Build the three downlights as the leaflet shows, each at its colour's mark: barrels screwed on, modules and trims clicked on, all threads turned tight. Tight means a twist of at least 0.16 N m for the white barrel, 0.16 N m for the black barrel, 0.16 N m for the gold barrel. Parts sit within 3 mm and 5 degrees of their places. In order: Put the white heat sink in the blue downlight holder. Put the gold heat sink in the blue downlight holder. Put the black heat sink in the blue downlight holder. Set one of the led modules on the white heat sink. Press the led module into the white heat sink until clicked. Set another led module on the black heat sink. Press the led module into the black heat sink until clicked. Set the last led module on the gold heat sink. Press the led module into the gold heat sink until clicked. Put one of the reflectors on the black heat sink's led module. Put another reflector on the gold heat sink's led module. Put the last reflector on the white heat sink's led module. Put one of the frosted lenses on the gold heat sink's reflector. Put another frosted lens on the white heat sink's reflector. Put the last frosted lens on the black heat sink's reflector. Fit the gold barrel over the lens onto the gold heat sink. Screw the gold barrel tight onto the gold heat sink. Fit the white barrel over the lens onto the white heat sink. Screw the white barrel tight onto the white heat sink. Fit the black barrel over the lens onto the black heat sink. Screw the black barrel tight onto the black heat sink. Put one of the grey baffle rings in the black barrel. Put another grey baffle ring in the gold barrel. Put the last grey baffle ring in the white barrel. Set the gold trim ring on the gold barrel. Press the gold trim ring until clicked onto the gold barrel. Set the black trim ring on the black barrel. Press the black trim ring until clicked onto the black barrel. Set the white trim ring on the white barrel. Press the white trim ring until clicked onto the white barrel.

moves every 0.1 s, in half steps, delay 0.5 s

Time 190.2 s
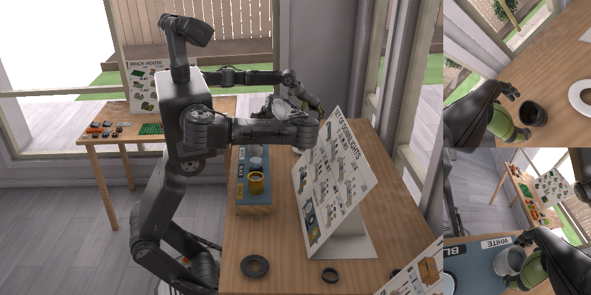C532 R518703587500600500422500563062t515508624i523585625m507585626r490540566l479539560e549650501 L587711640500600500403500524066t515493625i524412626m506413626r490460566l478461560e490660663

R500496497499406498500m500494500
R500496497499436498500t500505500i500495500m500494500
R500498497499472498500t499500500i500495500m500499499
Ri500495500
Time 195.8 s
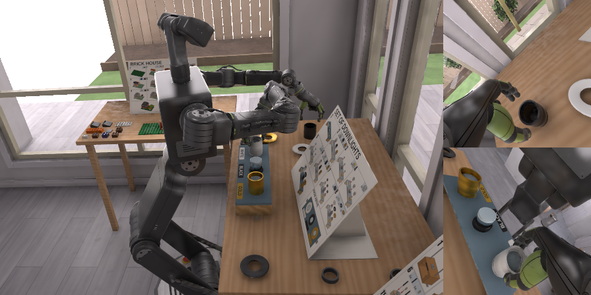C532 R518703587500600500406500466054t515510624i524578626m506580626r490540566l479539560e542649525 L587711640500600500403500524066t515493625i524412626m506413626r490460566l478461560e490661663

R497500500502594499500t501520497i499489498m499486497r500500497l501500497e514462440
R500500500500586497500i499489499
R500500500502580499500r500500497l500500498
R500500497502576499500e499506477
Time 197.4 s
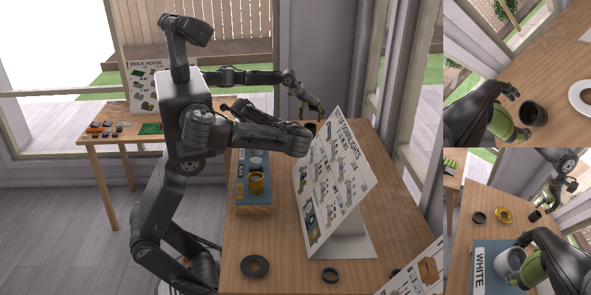C532 R518703588500600501578500562050t515513624i524577625m506579626r490541557l478541551e544661511 L587711640500600500403500524066t515493625i524412626m506413626r490460566l478461560e490660663

R498500494498396501500t499497500i500506500r500501504l501498503e538454412
R496498495498386501500t499500500m500501500r500500504l501499505
R495498497500386503500t500501500e525446415
R495498497501396502500r500500502l500500503
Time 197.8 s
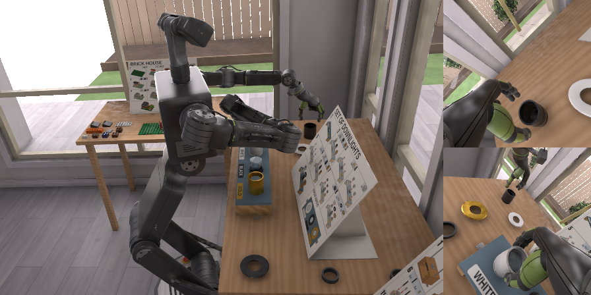C532 R519703588500600500592500539056t516510624i524580625m507582626r490540557l478540552e542662518 L587711640500600500403500524066t515493625i524412626m506413626r490460566l478461560e490660663

R497496497501410502500r500500502e513438463
R499496496501418502500r500500502l500500502
R500496497503424503500r500500502
R500498497503430503500r500500502
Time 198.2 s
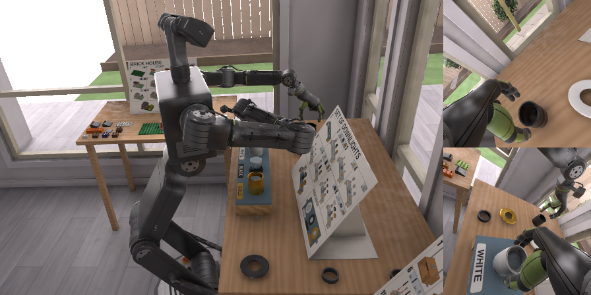C532 R518704588500600498537502593063t515508624i524586625m507585626r490540562l479539557e549651500 L587711640500600500403500524066t515493625i524412626m506413626r490460566l478461560e490660663

R500496500501432502500r500500502
R499496498501426502500e493554519
R496496498500414503500e486584533
R498498494500406503500
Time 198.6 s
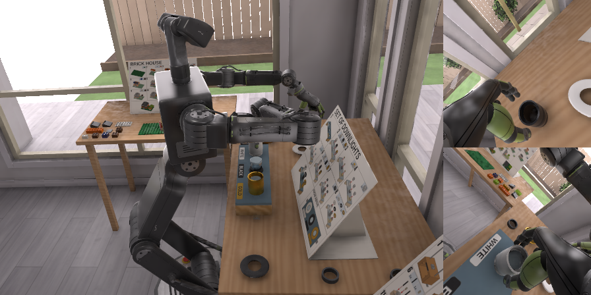C532 R518704587501600499476501597063t515508624i524586625m507585626r490540564l479539559e551640495 L587711640500600500403500524066t515493625i524412626m506413626r490460566l478461560e490661663

R500498497501396502500
R502496499501390502500
R499496498500386500500e474490604
R500496497499388498500t500505500i500494500m500495500
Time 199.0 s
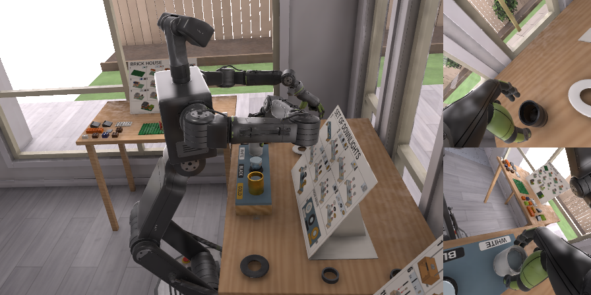C532 R518703587500600499428501570062t515508624i524586625m507585626r490540566l479539559e549649500 L587711640500600500403500524066t515493625i524412626m506413626r490460566l478461560e490660663

R500498497499400498500
R500498497499420498500t500505500m500495500e471478570
R502498499500454497500t500499500i500495500m500495500
Rt499499500i500495500m500494500
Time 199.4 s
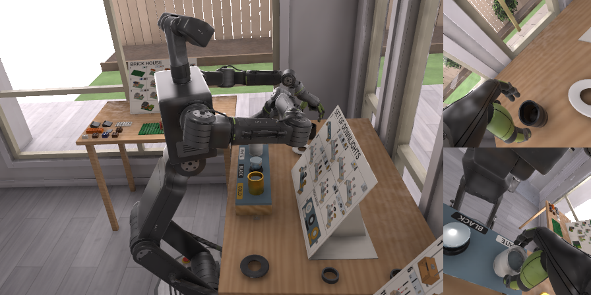C532 R518703587499600500400499497062t515508624i524586625m507585626r490540566l479539559e545652518 L587711640500600500403500524066t515493625i524412626m506413626r490460566l478461560e490660663

R502498496t499501500i499500500m500499499
Rt500511500i499498500m500497499r500500499l500500499
R500500497499508498500t501519498i499495499m500494498r500500497l501500497
R499500498499536498500t502522497i499491499m500490498
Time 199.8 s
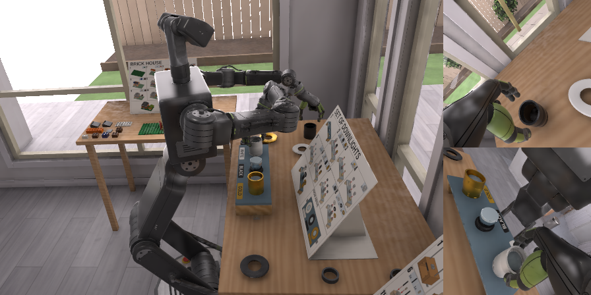C532 R519703587499600500417499444054t516511624i524580625m507580626r490540566l479539559e540648531 L587711640500600500403500524066t515493625i524412626m506413626r490460566l478461560e490660663

R497500497502570499500i499490499r500500497l501501497
R496500495502594499500t502521497i499488499m499488497r500500497l501501497
R496500495502608499500e531514407
R497500497500612500500r500500497l500500498
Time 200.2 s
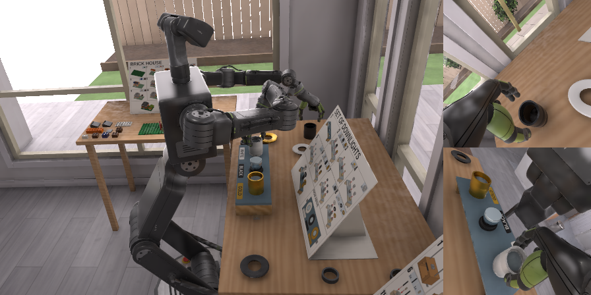C532 R519703587500600500417500445052t515512625i524579625m507580625r490540565l479539558e540648531 L587711640500600500403500524066t515493625i524412626m506413626r490460566l478461560e490660663

R496500498500610500500i499490499r500500497l500500498e521498405
R496500498502602499500
R497502497502594499500e513468436
R499502498502588499500r499501498l500501499
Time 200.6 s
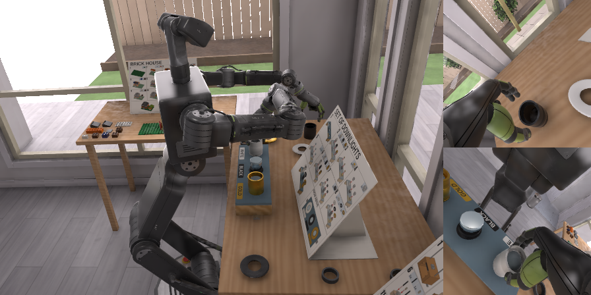C532 R519703587501600500400501505051t515513624i524578625m506579625r490540561l479540555e546651516 L587711640500600500403500524066t515493625i524412626m506413626r490460566l478461560e490660663

R499502498500580497500
R497502497499576498500e502500477
R497502497500576500500i499489498m500489498r500501499l500501499e495530488
R499502498502578499500
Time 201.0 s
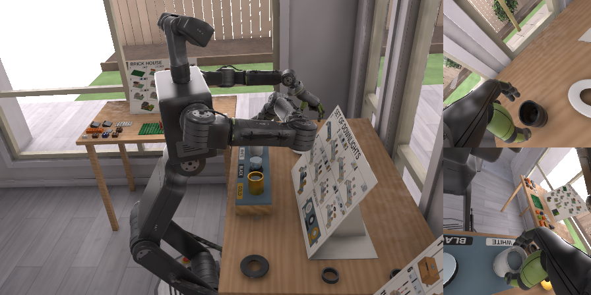C532 R518703587500600500431500572051t515513625i524578625m506579625r491540558l479540553e550648499 L587711640500600500403500524066t515493625i524412626m506413626r490460566l478461560e490660663

R499502498500580497500
R497502500500590497500t503521497r500502499
R497500500499604498500
R500500500499612498500
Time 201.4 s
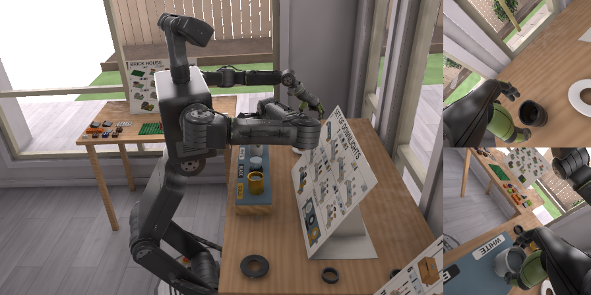C532 R518703588499600499482500598051t515513625i524578625m506579625r490541557l478541552e550647494 L587712640500600500403500524066t515493625i524412626m506413626r490460566l478461560e490661663

R500500500500614497500t502519497i498491499m500490498e467544600
R497498500499604496500t500509499i499496499m500496499
R497498500497590497500t499500500i500501500m500501500e463526585
R499498498499538498500t500498500i501503500m500503500e489494539
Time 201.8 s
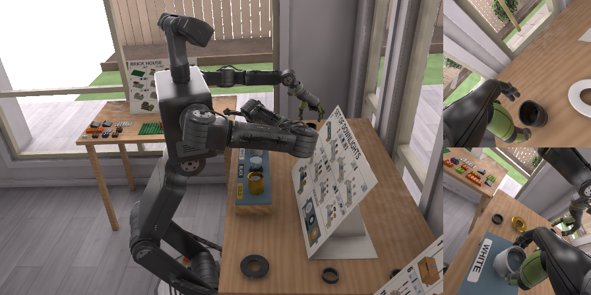C532 R518703588499600500547500589051t515513625i524578625m506579625r490543556l478542551e548656500 L587711640500600500403500524066t515493625i524412626m506413626r490460566l478461560e490660663

R497498497499468498500t501496500i500504500m500504500
R496500495499420498500t501496500i500506500m500505500r500498503l500499501
R498500494500396500500m501504500r500499503l501498505e538454412
R498498494498388501500t500499500r500498507l500499504
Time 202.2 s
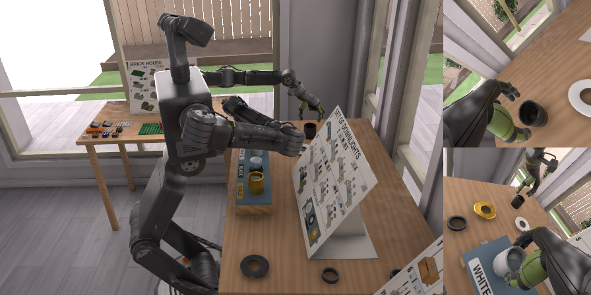C532 R519704588499600500595501532052t514512624i524579625m505580625r490543556l478542551e540665519 L587711640500600500403500524066t515493625i524412626m506413626r490460566l478461560e490660663

R496498495498386501500r500499504l500499503e525448415
R496498498501396502500t500501500l500500502
R497496497501410502500r500500502e512436465
R499496496501418502500l500500502
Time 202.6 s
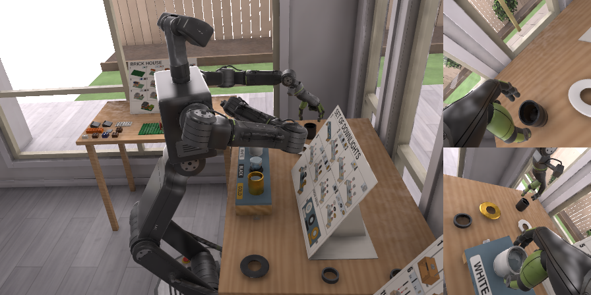C532 R518704588500600500571500570062t515508624i524585625m506585625r490542558l478540552e546657509 L587711640500600500403500524066t515493625i524412626m506413626r490460566l478461560e490660663

R500496497501424502500r500500502
R500498497503428503500r500500502l500500502
R500498497501430502500
R500496497501426502500r500500502e493556519
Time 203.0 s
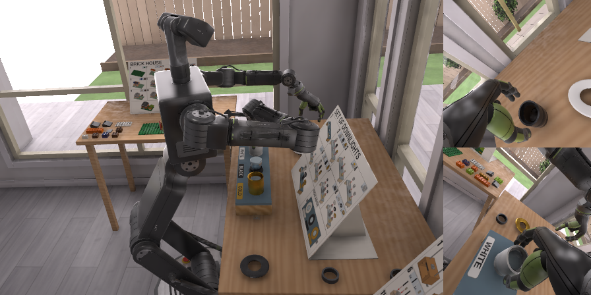C532 R518704587500600499504501600063t515508624i524585625m506586625r490541562l478540556e550645496 L587711640500600500403500524066t515493625i524412626m506413626r490460566l478461560e490660663

R497496497501416502500l501500501e486584533
R496498495500406503500
R499498496500396500500l501499501
R499498498500388500500
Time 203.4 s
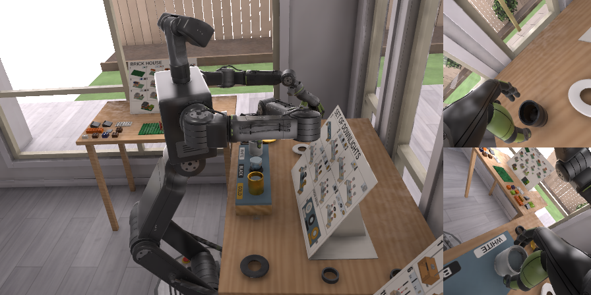C532 R518704587501600499452501588062t515508624i524585625m506586625r490541565l478540558e551640497 L587711640500600500403500524066t515493625i524412626m506413626r490460566l478461560e490660663

R499498498500386500500e474490604
R502496499500390500500t500505500i500494500m500495500
R503496497499400498500
R502498496499426498500i500494500m500495500
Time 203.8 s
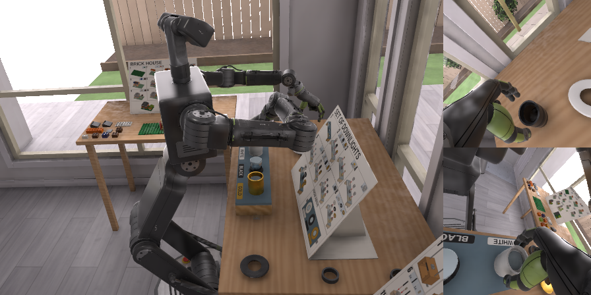C532 R518704587500600500408500538062t515508624i524585625m506586625r490541566l479540559e548652507 L587711640500600500403500524066t515493625i524412626m506413626r490460566l478461560e490660663

R499498496499490496500t500499500i500495500m500495500e495494512
R499500496499554496500i500495500m500495500
R499500496500592497500t500501500i499500500m499500500e529510427
R500500497502608499500t501511499i499498500m500497499r500500498l500500499
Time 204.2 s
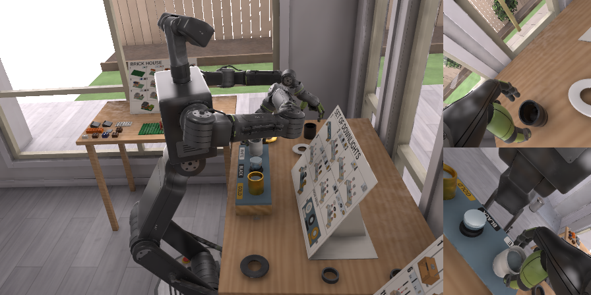C532 R519704587499600500408499461056t515511625i524581625m506582625r490541566l479539560e542650527 L587711640500600500403500524066t515493625i524412626m506413626r490460566l478461560e490660663

R499500498502612499500t501519498i499495499m500494498r500500497l500500497e527506403
R497500500500612500500t501521497i499491499m500489498
R497500500500604500500i499490499r500500497l501500497
R498500501502594499500t501520497i499489499m499487498r500500497l501501497e513468439
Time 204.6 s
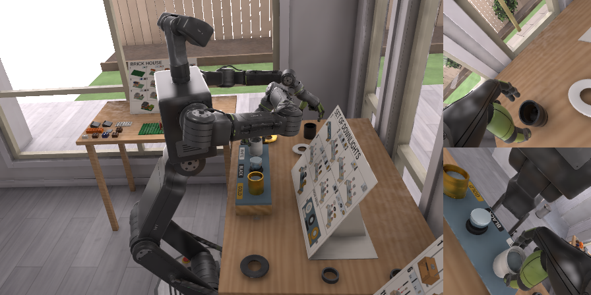C532 R518704587500600500401500484054t515510625i524577625m506580625r490541566l479539560e544651521 L587711640500600500403500524066t515493625i524412626m506413626r490460566l478461560e490660663

R500500500500586497500
R502500499500580497500r500500497l500500498
R499502498502576499500l500500498e500502479
R499502498500576500500r500500497l500500498e497526487
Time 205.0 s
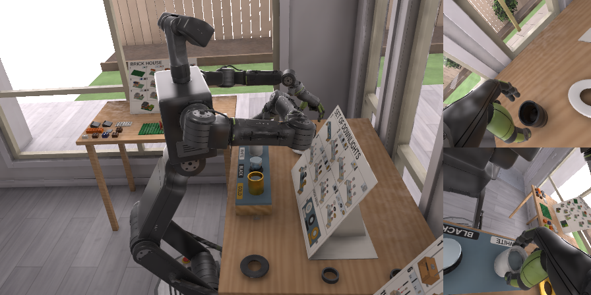C532 R518704587500600499420500560051t515513624i524578625m506580625r490541563l479539557e549651502 L587711640500600500403500524066t515493625i524412626m506413626r490460566l478461560e490660663

R500500497500580500500
R500500497499582498500
R500500500500592497500m500488497r499501498l500501499
R500500500500604497500
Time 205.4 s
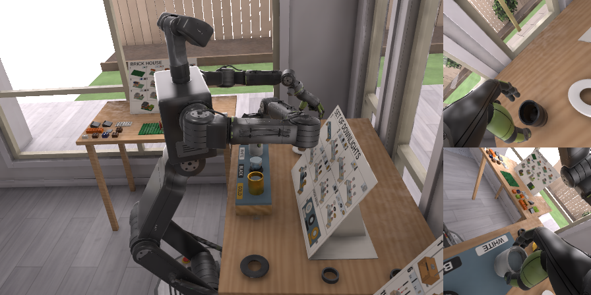C532 R518704588500600500467500595050t515513624i524577625m506580625r491540560l479539554e550645494 L587711640500600500403500524066t515493625i524412626m506413626r490460566l478461560e490660663

R500500500499610498500
R500500500499614498500t501519498i499491499m500490498r500501499
R502498499499606498500t500509499i499496499m500495499e462538596
R500498497497590497500t500499500i500501500m500501500r500499500e464522584
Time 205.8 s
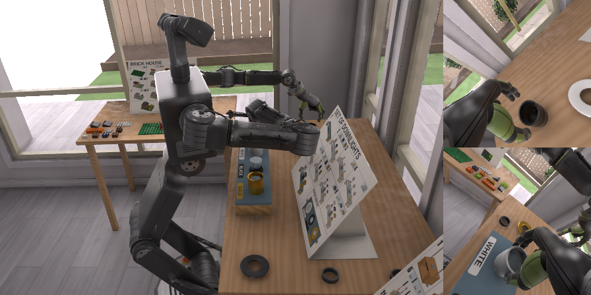C532 R518704588499600500528500596050t515513624i524577625m506580625r490541558l479540552e549653497 L587711640500600500403500524066t515493625i524412626m506413626r490460566l478461560e490660663

R497498497497536497500t500498500i500503500m500503500r500499500e489494539
R496498495499468498500t500496500i500505500m500505500
R498500494498420501500t500496500i500507500m500505500r500500503l500499502
R498500494498396501500m500503500r500499504l500499505e541452409
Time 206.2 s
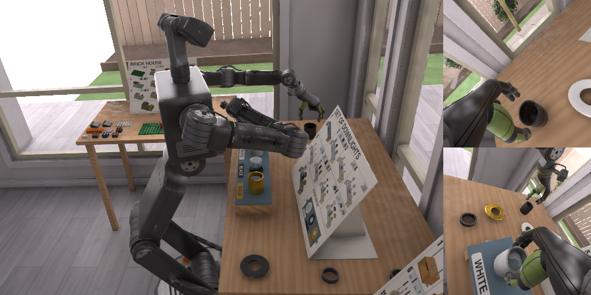C532 R519704588499600501589500546051t515512625i524577625m506580625r490542556l479541551e542664515 L587711640500600500403500524066t515493625i524412626m506413626r490460566l478461560e490660663

R496498495498388501500t500499500r500501505
R496498495498386501500t500501500r500500505
R495498497500394503500r500500504l500500502e518448435
R497496497503408503500r500499503e514432461
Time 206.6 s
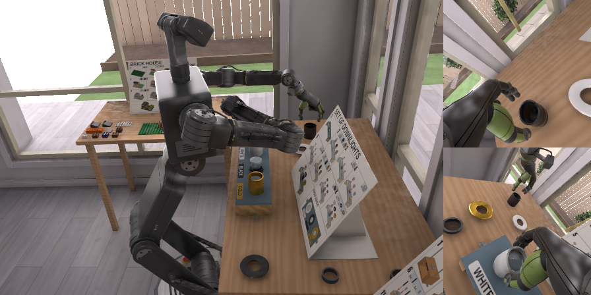C532 R518704588500600500584500554060t515508624i524582625m506584625r490541557l478540552e544660513 L587711640500600500403500524066t515493625i524412626m506413626r490460566l478461560e490660663

R499496496503418503500r500500502l500500502
R500496497501426502500
R500496497501430502500r500500501
R499496498501430502500l501500501
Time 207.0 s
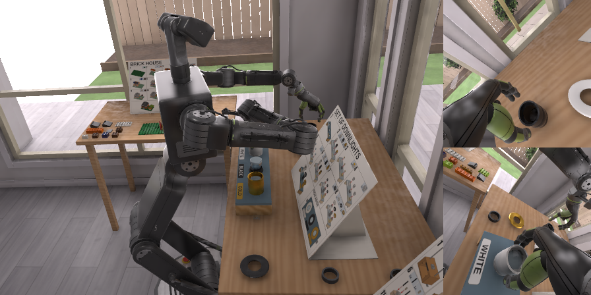C532 R518704587500600498519502598062t515508624i524585625m506585625r490540564l478540557e550649497 L587711640500600500403500524066t515493625i524412626m506413626r490460566l478461560e490660663

R499496498501426502500e493558517
R497496497501414502500e486586530
R498498494500406503500
R500498497500396503500
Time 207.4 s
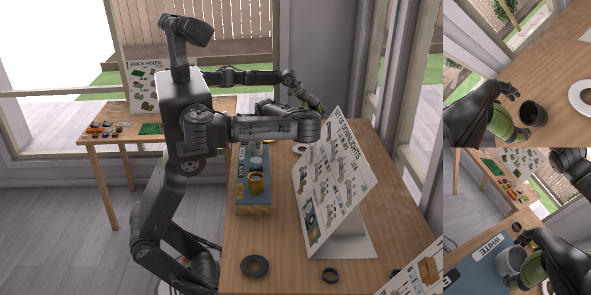C532 R518704587501600499464501593062t515508624i524585625m506585625r490540566l478540559e551639496 L587711640500600500403500524066t515493625i524412626m506413626r490460566l478461560e490660663

R500498500500390500500
R499496498500386500500e474490604
R500496497500390500500t500505500i500495500m500495500
R502496496500400500500
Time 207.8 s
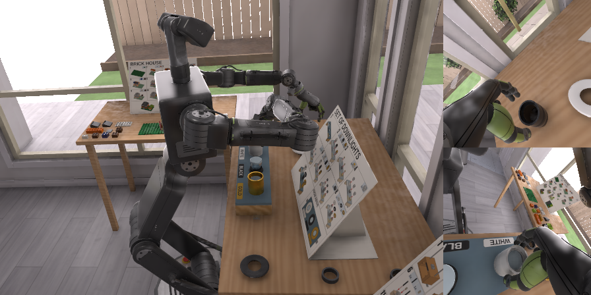C532 R518704587500600500417500556062t515508624i524585625m506585625r490540566l479540559e549651503 L587711640500600500403500524066t515493625i524412626m506413626r490460566l478461560e490660663

R502498496499418498500i500495500m500495500e469482571
R500498497499454496500t500499500i500495500m500495500
R500498497499484496500i500495500m500495500
Ri500499500m501500500
